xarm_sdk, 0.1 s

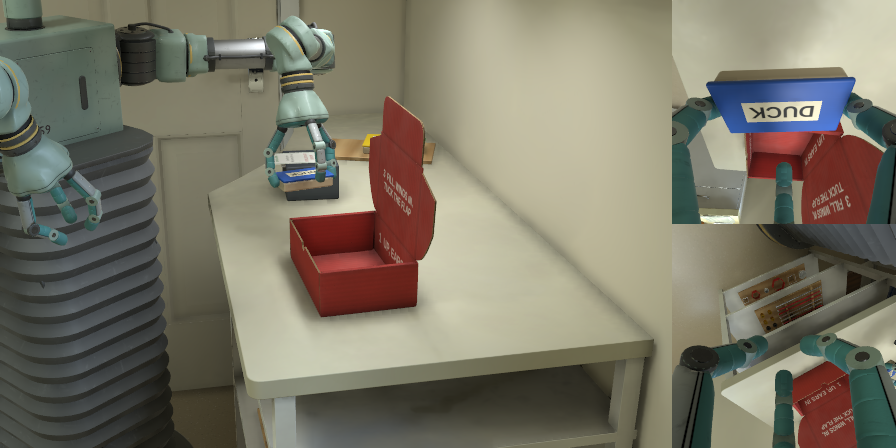R 429 -216 169, -1 42 -91, -3 90 42, 35, tips 0 -26 146, 22 13 146, -22 12 146. L 474 252 132, 30 -16 -94, -2 99 -17, 100, tips 0 62 147, 52 -34 147, -43 -25 147. Base. Camera 1481 -909 641, -59 72 -37, 78 63 0
right.set_servo_cartesian([428.8, -216.1, 169.2, 154.9, 0.2, -178.2])
right.set_gripper_position(208)
right.move_thumb(0.0, -25.6, 146.4)
right.move_index(22.2, 12.7, 146.4)
right.move_middle(-21.6, 12.4, 146.3)
left.set_servo_cartesian([474.0, 251.6, 131.9, -169.8, 16.9, -175.8])
left.set_gripper_position(596)
left.move_thumb(0.0, 61.7, 146.8)
left.move_index(52.2, -34.2, 146.7)
left.move_middle(-42.7, -24.6, 147.2)
base.move(0.0, 0.0, 0.0)

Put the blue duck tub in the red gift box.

right.set_servo_cartesian([428.6, -216.1, 169.1, 154.9, 0.2, -178.2])
right.move_thumb(0.0, -25.7, 146.1)
right.move_index(22.2, 12.3, 146.6)
right.move_middle(-22.0, 12.5, 146.4)
left.set_servo_cartesian([536.6, 209.6, 130.5, -169.7, 17.5, -178.3])
left.set_gripper_position(524)
left.move_thumb(0.0, 57.6, 146.8)
left.move_index(49.2, -26.2, 146.7)
left.move_middle(-47.7, -27.6, 147.2)
